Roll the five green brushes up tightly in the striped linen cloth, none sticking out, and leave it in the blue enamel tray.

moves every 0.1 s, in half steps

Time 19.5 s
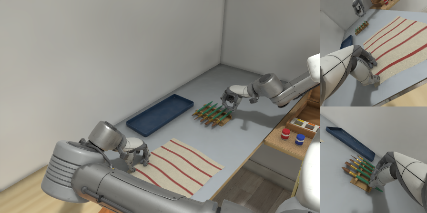C532 R569668508480596519431472567000t519545622i519558623m507547573r489545565e673585465 L471683435500600500431500427032t515473634i526425635m506425635r489457572e456594343

R497516497t499497500i500502500m500500502r500499502
R497522497502500499500t498491500i499507500m500499504r500499505
R495524498t498489500i499509500m500498504r500499505
R493526499m500499504r500500504
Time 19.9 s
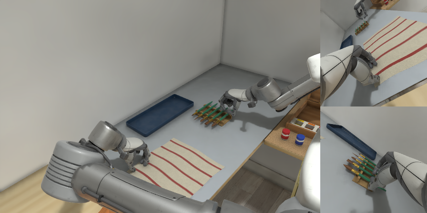C532 R568673508480596519430472566003t517536622i519566623m507546577r489543570e673590466 L471683435500600500431500427032t515473634i526425635m506425635r489457572e456594343

R493528499r500500502e490530513
R495528498
R496524500m499501501
R496522500
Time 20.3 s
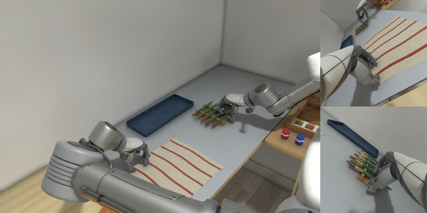C532 R567680508480596519430472566007t517534622i518568623m507546579r489544571e671595468 L471683435500600500431500427032t515473634i526425635m506425635r489457572e456594343

R496516502m500501501
Rm500501501
hold
R501498497
hold
Rt500501500i500499500
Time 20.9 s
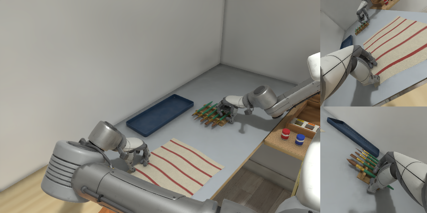C532 R566682509480596519431472566008t517534622i518568623m507547580r489544571e671598469 L471683435500600500431500427032t515473634i526425635m506425635r489457572e456594343

Rt500504500i500495500
hold
Rt501504500i501495500
Rt501504500i501495500
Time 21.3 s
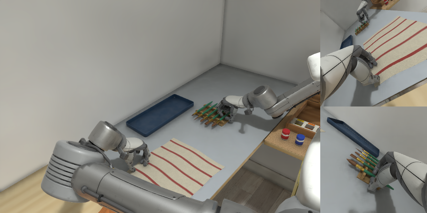C532 R566682509480596519431472566001t518538622i519564624m507547580r489544571e671598469 L471683435500600500431500427032t515473634i526425635m506425635r489457572e456594343

Rt501504500i501495500
Rt501504500i499500500
Rt500502499i500497498
Rt500504498i501495497m500500497r500500497
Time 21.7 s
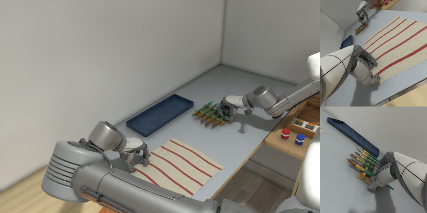C532 R566681509480596519430472566000t518540622i519563624m507547580r489544571e671598469 L471683435500600500431500427032t515473634i526425635m506425635r489457572e456594343

Rt500503498i501494497
R500494496t500504499i501494498m500500496r500500497
R498472494500502500500t500504499m500500497r500500497
R491450489t500504499m500500497r500500497
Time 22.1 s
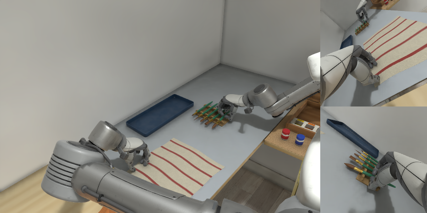C532 R566678509480596520431472567000t518540622i519560623m507547575r489544567e671597469 L471683435500600500431500427032t515473634i526425635m506425635r489457572e456594343

R471448466497502497500t500505499m500500497r500500497
R452460440495502493500m500500497r500501497
R437478426495504493500
R433490420493504494500t500505498m500500497r500501498
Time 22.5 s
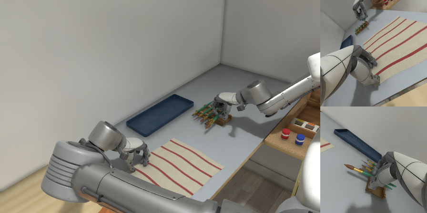C532 R555672496484597516432477569000t518540623i519560623m507547572r489545564e666597471 L471683435500600500431500427032t515473634i526425635m506425635r489457572e456594343

R430498418493502494500
R429498417493502494500t500505498m500501498r500501498e422564536
R429496417493502494500e410560534
R430496418495502493500
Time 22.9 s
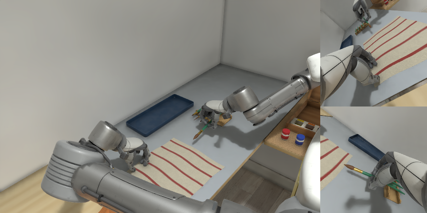C532 R541671479488599512432484571000t518540622i519560623m507548570r489546562e652610478 L471683435500600500431500427032t515473634i526425635m506425635r489457572e456594343

R432498418495502493500
R432498418493502494500
R430496418493502494500e382548513
R430498418493502492500e375542506
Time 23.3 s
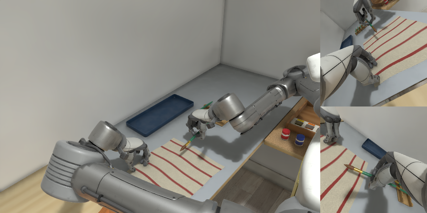C532 R526672462493599507433490573000t518540622i519560623m507548570r489546562e629622482 L471683435500600500431500427032t515473634i526425635m506425635r489457572e456593343

R430498418493502494500e373538496
R430498418493502494500e374532489
R430498418493502494500
R433504421493502492500
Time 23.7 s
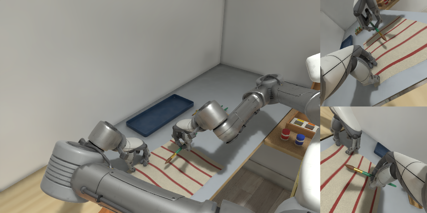C532 R512672445498600502433497575000t518540622i519560623m507548570r489546562e603629480 L471683435500600500431500427032t515473634i526425635m506425635r489457572e456593343

R444528432495502493500
R460550449497502497500
R480556472e474534478
R494548490
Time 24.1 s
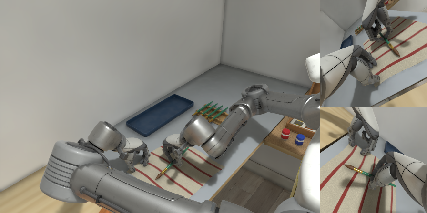C532 R504682436501600500434500576000t518540622i519560623m507548570r489546562e589637474 L471683435500600500431500427032t515473634i526425635m506425635r489457572e456593343

R501528497
R502510499
hold
R502498499
hold
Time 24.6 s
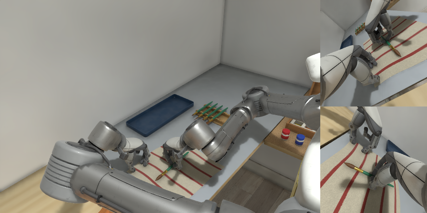C532 R505684436500600500434500575000t518540622i519560623m507548570r489546562e590639474 L471683435500600500431500427032t515473634i526425635m506425635r489457572e456593343

hold
hold
R502498499
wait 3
Rt500503499i500498500 L501500497
R502494499t500499500i500499500
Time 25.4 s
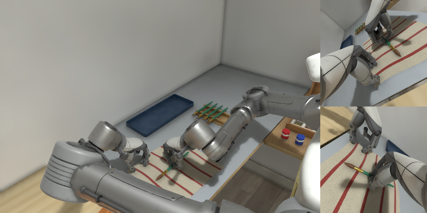C532 R505684436500600500434500575000t518540622i519560623m507548570r489546562e590639474 L471683435500600500431500427032t515473634i526425635m506425635r489457572e456593343

R502472499i500501500
R503448503t500499500
R521440524503500501500t500499500i500502500
R539446549503498503500t499496500i499504500m500499504r500499504e556456531 Li499500500m501500500
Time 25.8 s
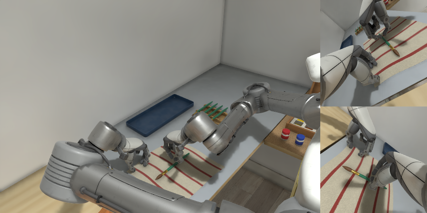C532 R505677437500600500434500575000t518539622i519561624m507548570r489546562e592635476 L471683435500600500431500427032t515473634i526425635m506425635r489457572e456594343

R556466568504496505500t499494500i499506500m500500506r500499506e589458533 L502500499
R564486578507498506500m500500507r500499506e606466528
R566498581507498506500m500500506r500499505e616470520
R566500581507498506500i500501500m500499504r500499504e617466513
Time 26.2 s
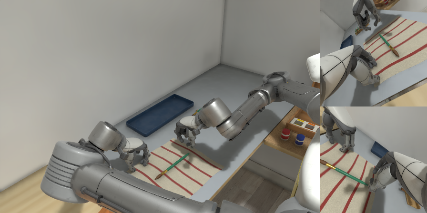C532 R518672455496600504433494574008t517533622i518567624m507548577r489544568e613627482 L471683435500600500431500427032t515473634i525426635m507425635r489457572e456594343

R566498581507496506500m500500502
R566498581507496506500m500500502 Li501500500m499500500
R566498581507498508500
R565498579507498508500e600448485
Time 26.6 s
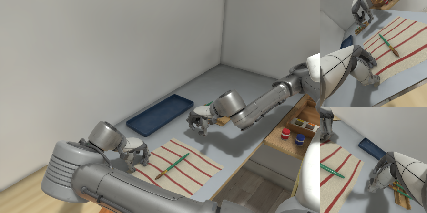C532 R532672473491599509432487572008t517533623i518568624m507547580r489543571e638618482 L471683435500600500431500427031t515473634i526426635m507426635r489457572e456594343

R565498579507498506500 Li500499501
R563498580507498506500
R564498582507498506500
R566498581507498508500
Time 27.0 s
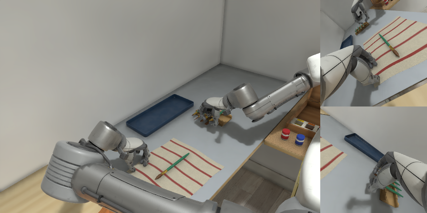C532 R545672490486598513431481570008t517533623i518568624m507547580r489543571e656606477 L471683435500600500431500427031t515473634i526426636m506426635r489457572e456594343

R566498581507496508500
R564498578507496506500
R556502568506498504500
R543506554504500505500 Li500498500
